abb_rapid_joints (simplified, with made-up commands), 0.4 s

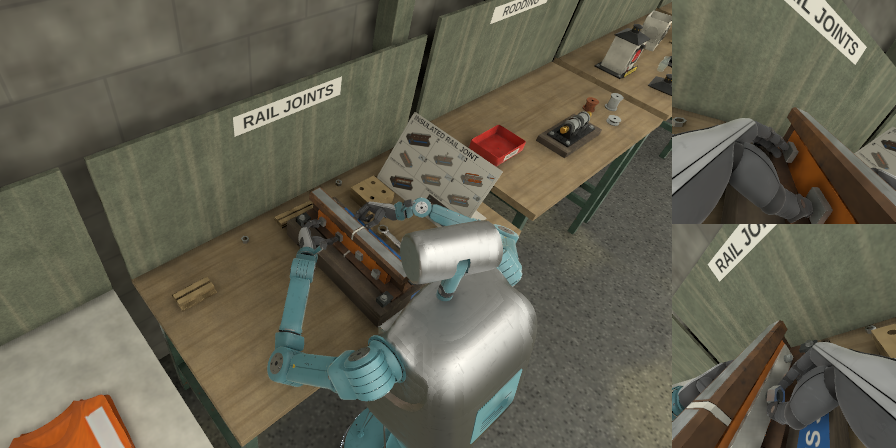R joints 42 55 -34 102 103 -33 36, 564 -174 114, -3 94 -34, 100 0 -7, 10, tips 15 28 124, 15 63 125, 6 45 63. L joints 52 17 -46 94 41 -36 78, 607 -63 113, 5 -94 -34, -100 -5 0, 71, tips 15 -4 125, 24 -90 125, 6 -90 125. Torso joints 210. Base. Camera -175 674 1329, 48 -48 -74, -64 -76 8
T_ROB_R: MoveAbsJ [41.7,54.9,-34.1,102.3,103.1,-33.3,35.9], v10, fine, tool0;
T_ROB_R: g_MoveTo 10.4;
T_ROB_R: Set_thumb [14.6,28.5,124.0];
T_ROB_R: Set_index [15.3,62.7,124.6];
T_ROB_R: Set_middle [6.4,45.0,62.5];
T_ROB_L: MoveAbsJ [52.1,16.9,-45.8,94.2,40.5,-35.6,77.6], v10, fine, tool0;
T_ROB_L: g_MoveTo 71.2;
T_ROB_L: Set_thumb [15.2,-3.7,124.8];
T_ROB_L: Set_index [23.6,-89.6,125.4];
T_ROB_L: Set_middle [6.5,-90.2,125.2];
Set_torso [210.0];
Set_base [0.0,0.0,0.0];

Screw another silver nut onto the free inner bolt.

T_ROB_R: MoveAbsJ [47.5,55.7,-37.6,100.3,101.9,-40.6,47.4], v60, fine, tool0;
T_ROB_R: g_MoveTo 0.0;
T_ROB_R: Set_thumb [17.6,42.4,120.1];
T_ROB_R: Set_index [16.9,50.7,121.2];
T_ROB_R: Set_middle [6.4,45.1,62.4];
T_ROB_L: MoveAbsJ [51.9,16.6,-45.7,94.2,39.8,-35.7,77.9], v10, fine, tool0;
T_ROB_L: g_MoveTo 70.8;
T_ROB_L: Set_thumb [15.9,-3.6,124.9];
T_ROB_L: Set_index [23.2,-90.2,125.6];
T_ROB_L: Set_middle [6.5,-90.3,125.3];
